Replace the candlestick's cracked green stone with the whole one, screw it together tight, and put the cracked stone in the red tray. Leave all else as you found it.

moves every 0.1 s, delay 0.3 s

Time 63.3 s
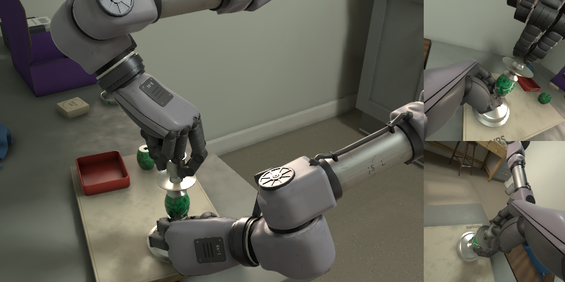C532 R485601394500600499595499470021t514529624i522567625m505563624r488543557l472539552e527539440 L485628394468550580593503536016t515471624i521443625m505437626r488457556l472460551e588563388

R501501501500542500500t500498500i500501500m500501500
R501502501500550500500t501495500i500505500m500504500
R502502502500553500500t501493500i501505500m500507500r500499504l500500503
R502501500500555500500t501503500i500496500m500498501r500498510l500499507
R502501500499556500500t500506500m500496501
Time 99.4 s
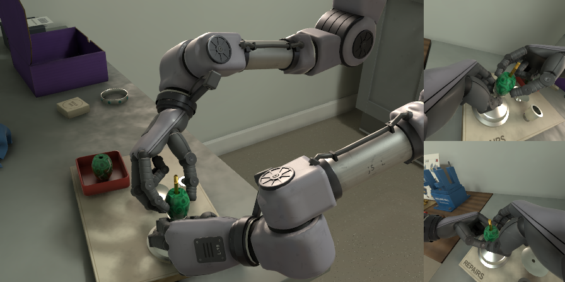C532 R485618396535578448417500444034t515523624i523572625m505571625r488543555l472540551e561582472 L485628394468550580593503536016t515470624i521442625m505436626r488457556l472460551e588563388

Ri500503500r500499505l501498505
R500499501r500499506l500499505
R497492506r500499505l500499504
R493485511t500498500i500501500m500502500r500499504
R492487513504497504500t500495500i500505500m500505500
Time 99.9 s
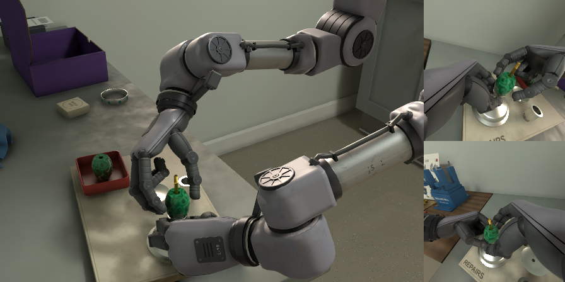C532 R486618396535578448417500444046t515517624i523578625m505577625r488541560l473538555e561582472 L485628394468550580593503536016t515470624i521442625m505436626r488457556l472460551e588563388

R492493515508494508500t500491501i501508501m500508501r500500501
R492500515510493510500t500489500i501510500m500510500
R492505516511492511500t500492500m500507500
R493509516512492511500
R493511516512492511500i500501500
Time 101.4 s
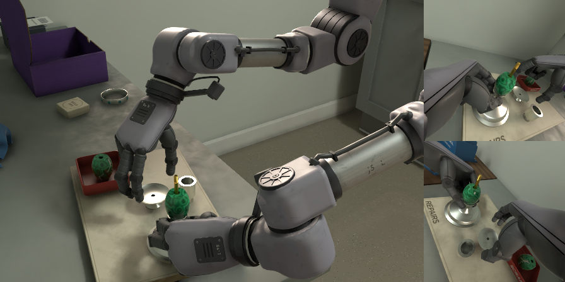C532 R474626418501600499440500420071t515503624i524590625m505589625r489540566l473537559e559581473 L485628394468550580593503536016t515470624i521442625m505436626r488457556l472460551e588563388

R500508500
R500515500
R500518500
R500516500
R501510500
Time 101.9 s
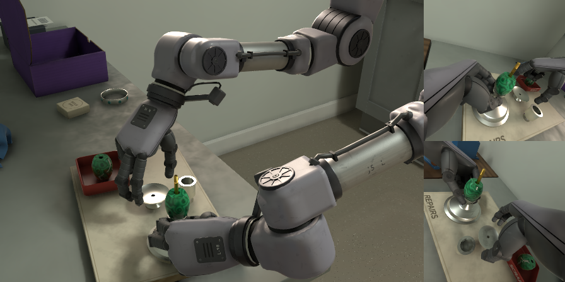C532 R474628418500600500441500419071t515503624i524590625m505589625r489540566l473537559e559581472 L485628394468550580593503536016t515470624i521442625m505436626r488457556l472460551e588563388

hold
hold
Rt500503500i500497500m500498500
Rt500507500i499494500m500495500
Rt500510500i499491500m500492500
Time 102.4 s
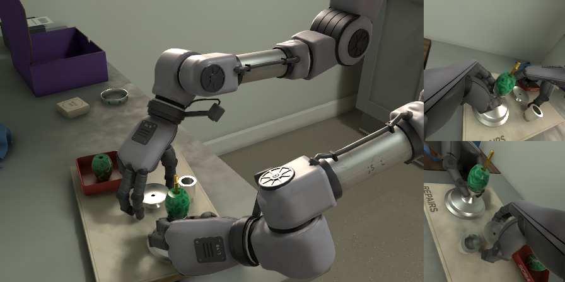C532 R474634418500600500441500419071t515503624i524590625m505589625r489540566l473537559e559581472 L485628394468550580593503536016t515470624i521442625m505436626r488457556l472460551e588563388

Rt500511500i499490500m500490500
Rt500504500i500495500m500495500
Rt500503500i500495500m500495500
Rt500503500m500496500
hold
Rt500503500i500498500
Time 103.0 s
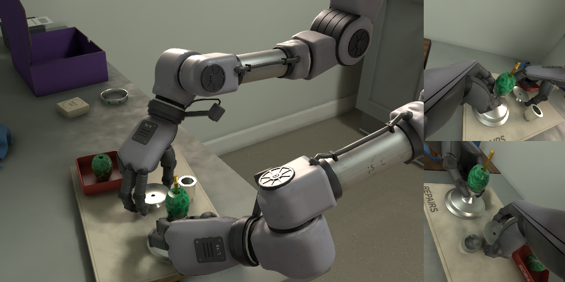C532 R474634418500600500441500419050t515515624i523579625m505580625r489540566l473537559e559581472 L485628394468550580593503536016t515470624i521442625m505436626r488457556l472460551e588563388

Rt501504500i500498500m500498500r500500498l500501498
Ri500497500r500500497l500500498
Rt500504500m500498500r500500497l500500497
Ri500497500r500500497l500500498
Rt500502500r500501498
hold
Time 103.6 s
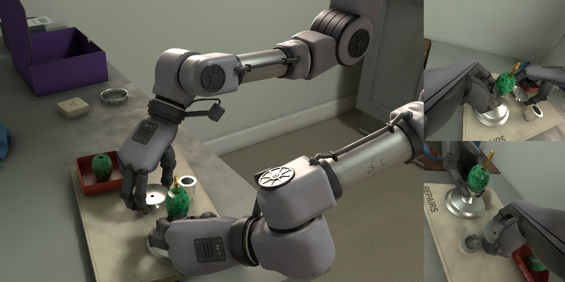C532 R474634418500600500441500419042t515518624i523575625m505574625r489540565l473538558e559581472 L485628394468550580593503536016t515470624i521442625m505436626r488457556l472460551e588563388

R500499501t500501500i500498500r500500501l500500501
R500490500500498500500m500501500
R501480500500495501500r500499502
R502471499500490502500l500500501
R503467498500485502500t500501500r500500502
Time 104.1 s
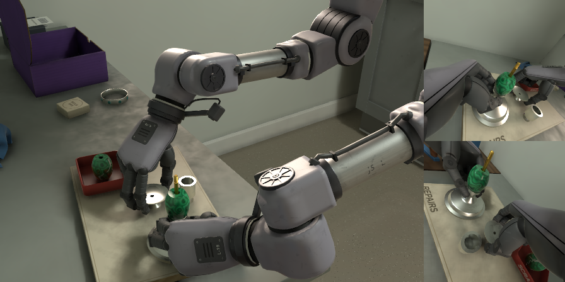C532 R474634418500600500441500419041t515518625i523575626m505573625r489541562l473538556e559581472 L485628394468550580593503536016t515470624i521442625m505436626r488457556l472460551e588563388

R503465495499483502500l500500501
R505466492499483502500
R507467489500483503500
R509468486500483503500
R511471483500483502500
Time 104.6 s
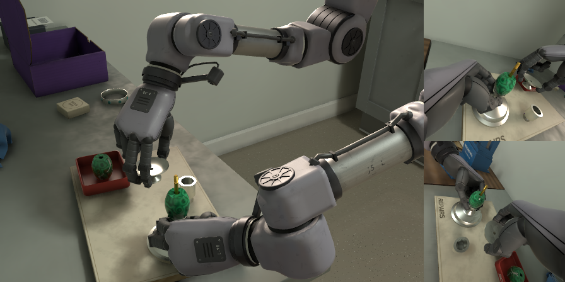C532 R474617416496600499461497408042t514518625i523575626m505574625r489540564l473538558e557580473 L485628394468550580593503536016t515470624i521442625m505436626r488457556l472460551e588563388

R513474481500483502500
R514477478500483502500
R515482475500483502500l500500501
R515488474500484502500
R514496478500487502500
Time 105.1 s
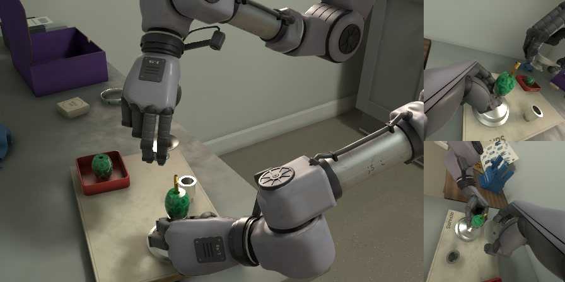C532 R480601408490599497492496400042t514517625i523575626m505574625r489540564l473538558e553577467 L485628394468550580593503536016t515470624i521442625m505436626r488457556l472460551e588563388

R511504485499490502500
R507510491499493501500
R503509496500496500500
hold
hold
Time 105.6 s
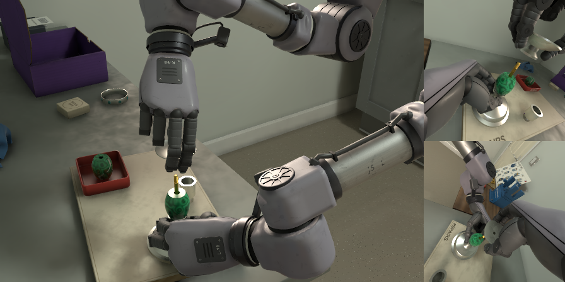C532 R486598396487599493517496402042t514517625i523575626m505574625r489540564l473538559e554573456 L485628394468550580593503536016t515470624i521442625m505436626r488457556l472460551e588563388

hold
R499501500502500499500
R498503500504500498500
R498506500
R500509500
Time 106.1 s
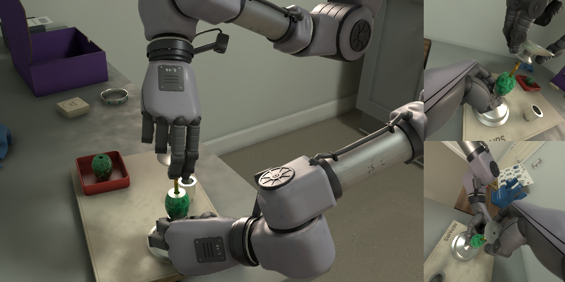C532 R486600395488599494519496402042t514517625i523575626m505574625r489540564l473538559e554573456 L485628394468550580593503536016t515470624i521442625m505436626r488457556l472460551e588563388

R501514500
R501517500i500499500
R500517501t500501500
R500514501t500499500i500501500
R501509500m500501500
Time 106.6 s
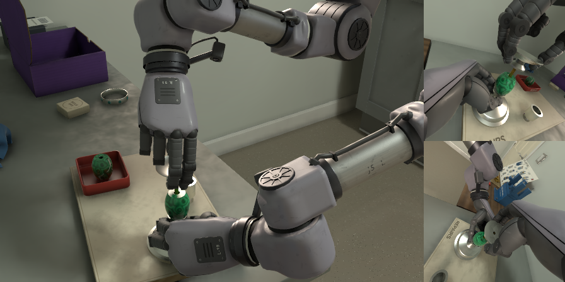C532 R486605395489599497519499402042t514517625i523575626m505574625r489540564l473538559e553572455 L485628394468550580593503536016t515470624i521442625m505436626r488457556l472460551e588563388

R501503500t500499500i500501500m500502500
Rt500498500i500501500m500502500
Rt500497500i500503500m500504500
Rt500494500i501507500m500507500
Rt500492500i501509500m500509500r500500501
Rt501490500i501510500m500510500l500500501
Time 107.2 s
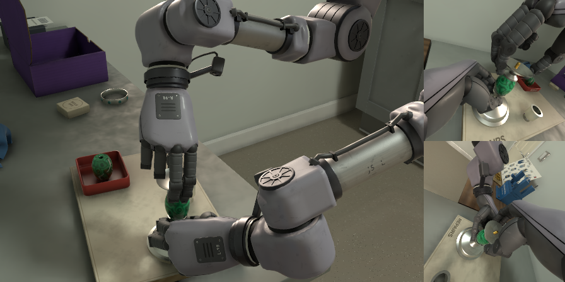C532 R486610395489599497519499402045t514516625i523576626m505576625r489540564l473538559e553573456 L485628394468550580593503536016t515470624i521442625m505436626r488457556l472460551e588563388

Rt501494500r500500501
hold
R501494500
R502484501i500502500m500499500r500500501
R503480503500501500500t500503500i500498500m500496500
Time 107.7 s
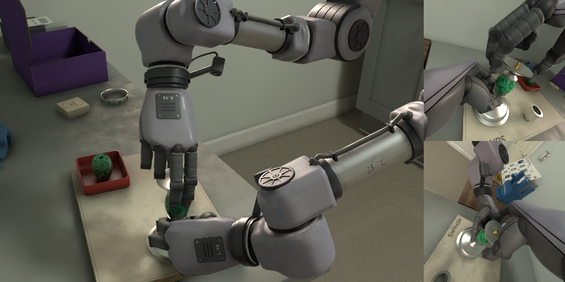C532 R486610395489599497519499402068t515505625i524588626m505588625r489540565l473538559e553573456 L485628394468550580593503536016t515470624i521442625m505436626r488457556l472460551e588563388

R503482506501501499500t500507500i499494500m500493500
R503486514501502498500t500509500i499491500m500490500
R503490523500502497500t500510500i499490500m500495500
R503497531500502497500t500503500i500496500m500495500 Lt503472489i499516494m500510497
R502504534501503497500t500502500i500496500m500497500
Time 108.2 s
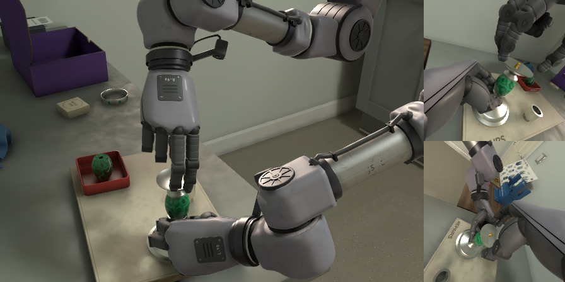C532 R487602397489599497518499402063t515508625i524587626m505585625r489540566l473538560e554573456 L485628394468550580593503536016t515470624i521442625m505436626r488457556l472460551e588563388

R503513533501503497500t500499500m500499500
R502522530501503497500t500504499i500496499m500499499r500500498l500500499
R501530524501504496500t500501500i500499500m500499500r500499500l500499500
R501537519501504496500t500501500i500499500
R501537512500503497500t500503500i500498500m500498500r500500499l500500499
